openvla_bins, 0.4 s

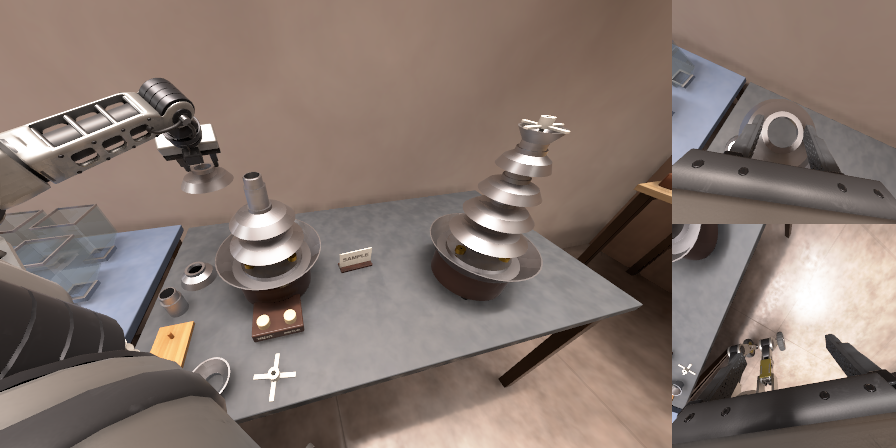R 444 137 168, 0 79 61, 85 32 -41, 110. L -349 -156 580, -28 24 93, 90 -27 35, 55. Base. Head 31 38. Camera 573, 0 -79 -61

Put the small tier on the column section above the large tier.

128 128 128 128 128 128 255 175 106 78 128 120 122 105 128 128 128 128 128
